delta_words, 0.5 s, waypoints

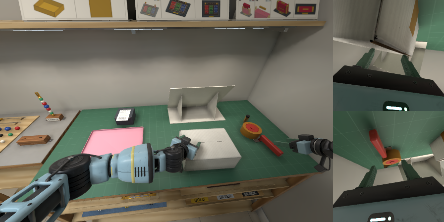R 594 509 391, -17 67 72, -97 -1 -23, 70. L 124 508 396, 49 45 75, -84 1 54, 75. Base. Camera 627, 0 62 78, 100 0 0

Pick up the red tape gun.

R right 14 down 10 tipaway 4 L down 7 near 1 tipnear 1 B500500500
